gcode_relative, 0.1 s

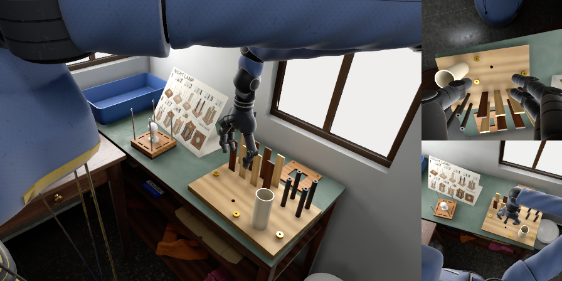R 564 -311 1007, 0 1 -100, 42 91 1, 74, tips 0 -49 177, 15 47 178, -15 48 178. Camera -178 -670 1611, 70 44 -56, 56 -83 5

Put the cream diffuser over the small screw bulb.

G91 G1 X-6.5 Y-27.4 Z-2.9 A-0.1 B-0.2 C0.7 S74.3
